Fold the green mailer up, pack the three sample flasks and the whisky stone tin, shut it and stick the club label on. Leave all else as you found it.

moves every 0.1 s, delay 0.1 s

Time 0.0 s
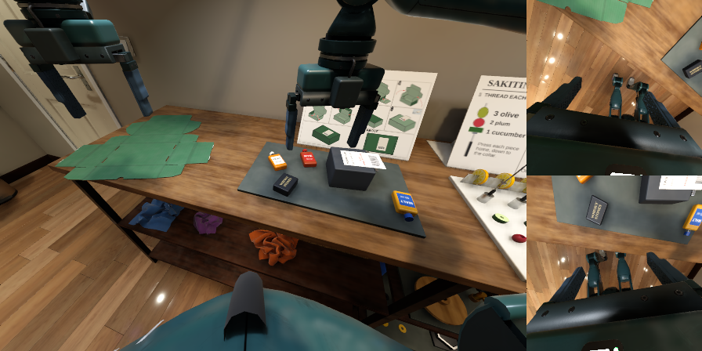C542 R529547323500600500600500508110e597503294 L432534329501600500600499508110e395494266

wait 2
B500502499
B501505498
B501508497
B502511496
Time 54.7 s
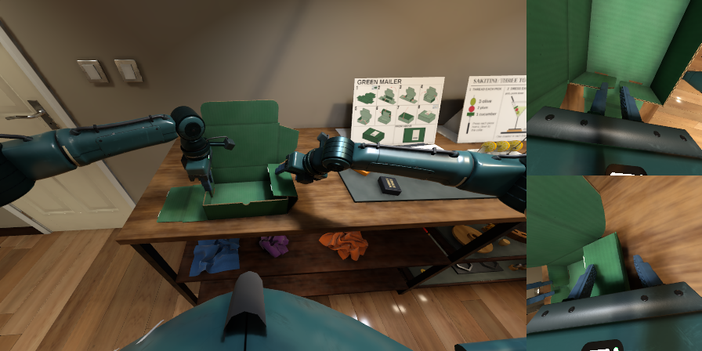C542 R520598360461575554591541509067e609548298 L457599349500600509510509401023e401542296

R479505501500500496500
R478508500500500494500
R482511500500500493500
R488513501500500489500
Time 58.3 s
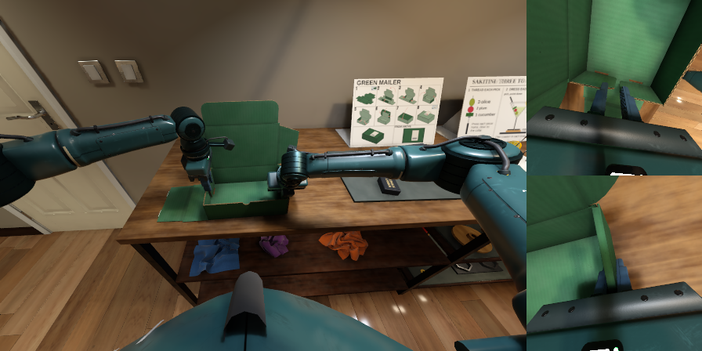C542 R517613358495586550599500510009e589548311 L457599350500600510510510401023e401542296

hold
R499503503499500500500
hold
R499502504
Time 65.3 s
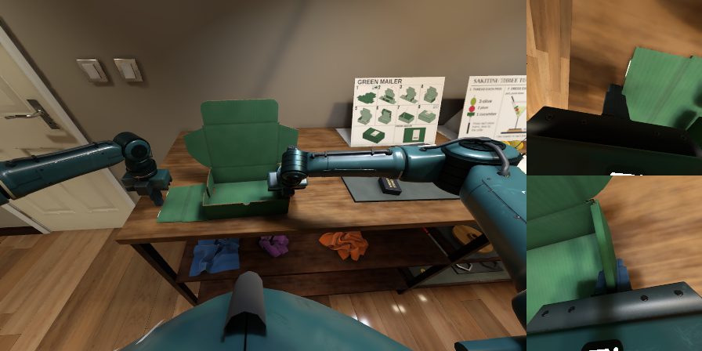C542 R517613357495588548599500511009e590549310 L415615343493600500599507512000e384547279

L506501503
hold
L505499502
L505495502
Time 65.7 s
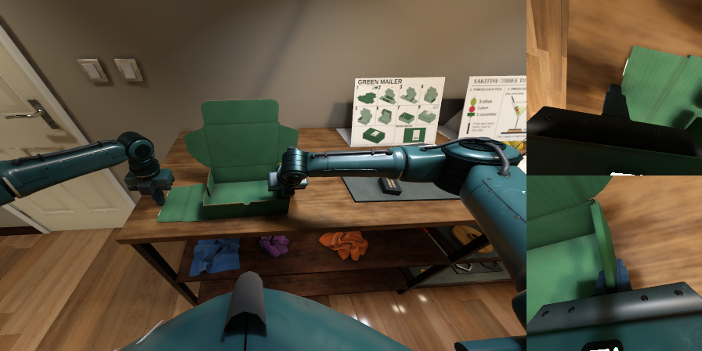C542 R517613357495588548599500511009e590549310 L416615343492600499599508512000e385547280

L506491502
L507488502
L509486503
L511485503
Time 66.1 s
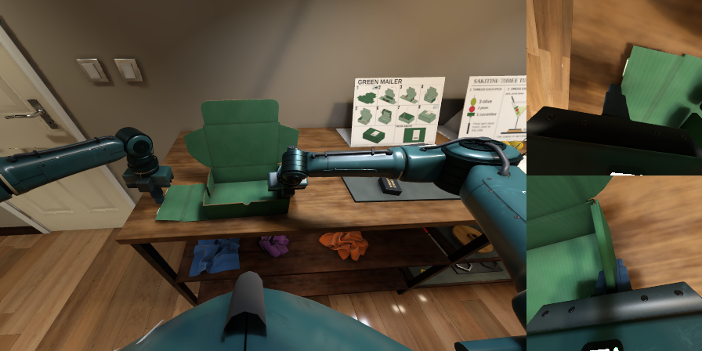C542 R517613357495588548599500511009e590549310 L417611343492600499599508512000e385546280

L513485503
L515486503
L514489503e503491504
L501498501e499495499
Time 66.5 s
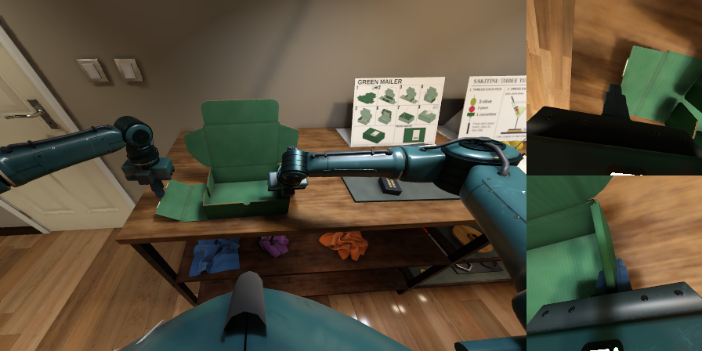C542 R517613357495588548599500510009e590549310 L421603344492600499599508512000e386542282

L487507500
L482518499
L486524500
L494524501
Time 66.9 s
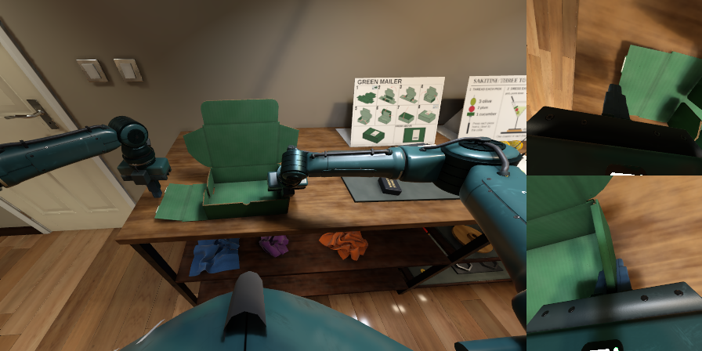C542 R517613357495588548599500511009e590549310 L416606343493600499599507512000e384544280

L501519502
L507511502
L510503502500500499500
L512497502501500492500
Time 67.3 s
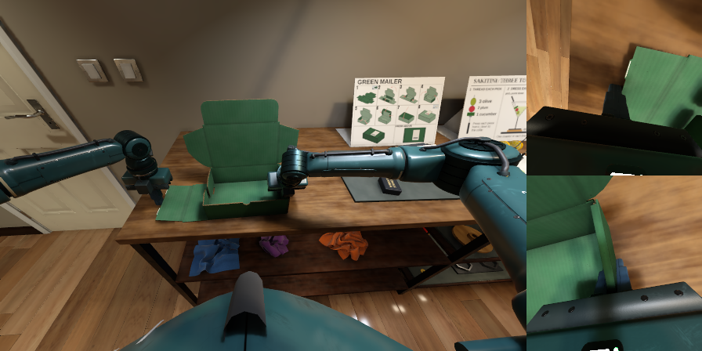C542 R517613357495588548599500511009e590549310 L416614343493600499599507512000e384547280

L515492503502500484500
L518489503502500481500
L521488503502501480500
L524488503502501480500
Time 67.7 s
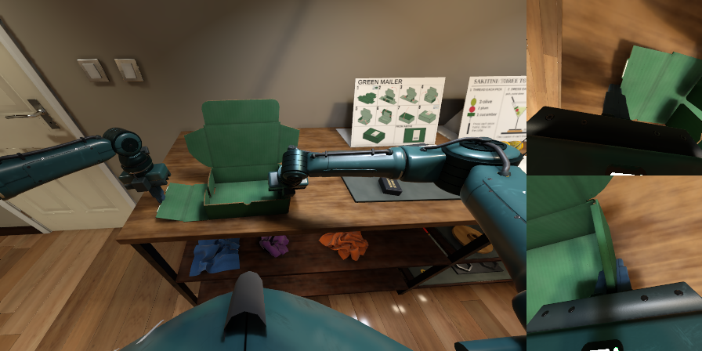C542 R518613357496588548599499510009e590549310 L419610344510600501599490513000e382547277

L526488504502500480510
L525489505505499481509e494501491
L516487506509497484522e490500484
L512482507513495489500
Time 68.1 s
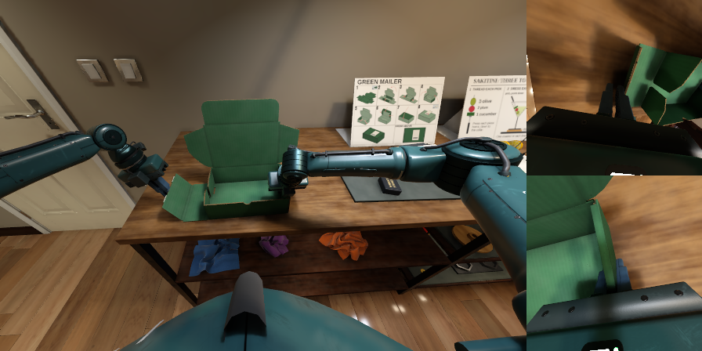C542 R517613357495588548599500511009e590549310 L427604345537593507592463511008e379548273

R500511503 L512481508514493493532
L515481510515491497500
R499511503505500501500 L516484510516491500532
L518487510516491503500
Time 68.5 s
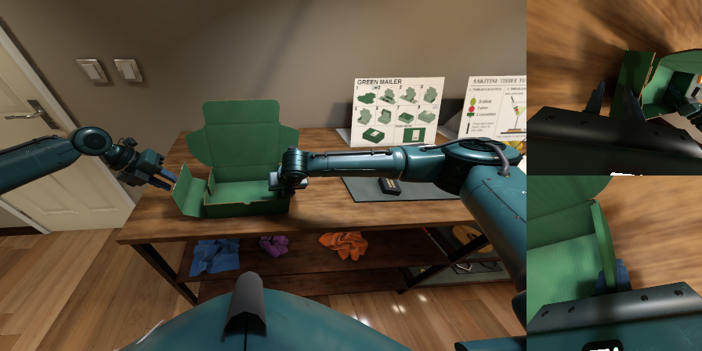C542 R517614357496588548600500510009e590549310 L433596348545585529586451511037e375548265

L521491510514492505524
L526497510513493507500
L529504509511494509504
L529513506508495506500
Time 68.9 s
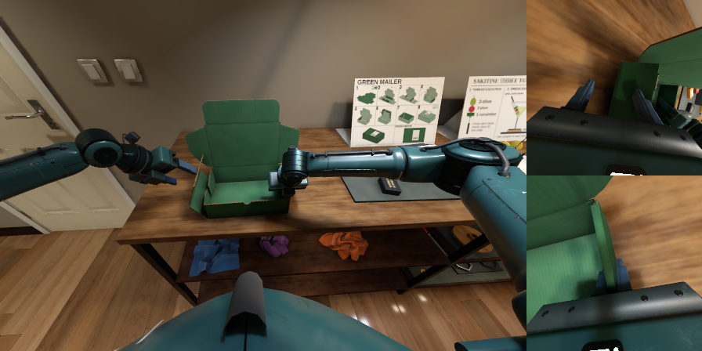C542 R517614357496588548600500510009e590549310 L442591351534578553589455510070e375547266

L525519505505497502500
L515515503502499501500
hold
hold
